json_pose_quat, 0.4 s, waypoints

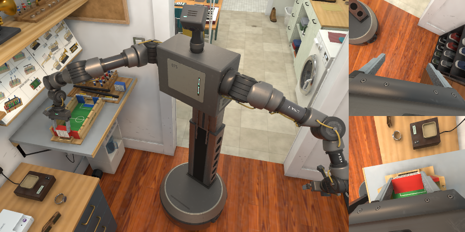R 564 -557 1048, 33 18 -93, 48 -88 0, 69. L -67 710 902, -41 -17 -90, -54 84 9, 110. Base. Camera 893 562 2074, -55 -46 -70, -63 78 -2
{"right": {"position": [0.564, -0.557, 1.048], "rotation": [0.048, -0.951, -0.243, -0.183], "gripper": 0.069}, "left": {"position": [-0.067, 0.710, 0.902], "rotation": [0.225, 0.286, -0.931, 0.021], "gripper": 0.110}, "base": [0.000, 0.000, 0.000]}

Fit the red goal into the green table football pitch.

{"right": {"position": [0.566, -0.556, 1.022], "rotation": [0.042, -0.953, -0.244, -0.177], "gripper": 0.064}}
